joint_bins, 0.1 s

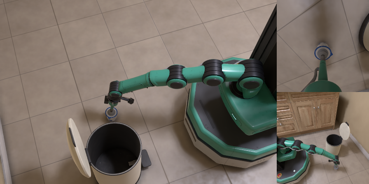R joints 24 93 4 28 0 46 0, 639 -252 65, 14 -6 -99, 41 91 1, 40. Torso joints 104. Camera 779 581 1823, -16 -45 -88, -94 33 0

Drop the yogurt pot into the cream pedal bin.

128 128 128 128 128 128 128 0 128
